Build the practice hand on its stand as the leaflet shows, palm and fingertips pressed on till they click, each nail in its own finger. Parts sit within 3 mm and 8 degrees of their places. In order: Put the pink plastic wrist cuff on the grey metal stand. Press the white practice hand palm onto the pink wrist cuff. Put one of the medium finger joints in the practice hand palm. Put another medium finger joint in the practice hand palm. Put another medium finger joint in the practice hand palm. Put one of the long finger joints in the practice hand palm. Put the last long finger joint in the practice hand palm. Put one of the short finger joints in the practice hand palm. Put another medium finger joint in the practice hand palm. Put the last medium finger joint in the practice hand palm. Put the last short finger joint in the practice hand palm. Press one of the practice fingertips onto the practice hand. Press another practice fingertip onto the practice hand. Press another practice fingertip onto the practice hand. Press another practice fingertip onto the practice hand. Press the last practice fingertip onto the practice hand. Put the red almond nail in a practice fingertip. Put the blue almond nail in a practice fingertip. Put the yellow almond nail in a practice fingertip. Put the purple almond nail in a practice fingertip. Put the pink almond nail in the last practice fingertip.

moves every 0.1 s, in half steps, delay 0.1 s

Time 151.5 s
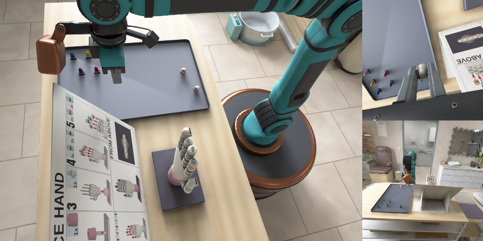C561 R483623344499600500510500401019

R587446424499588498500
R583446421499588498500
R579446416500588500500
R576448413500588500500
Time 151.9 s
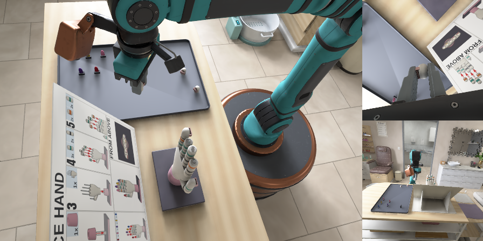C561 R498614331500600500459500409019

R573448410500588500500
R570450409499588498500
R569454407497582499500
R569460405497574499500
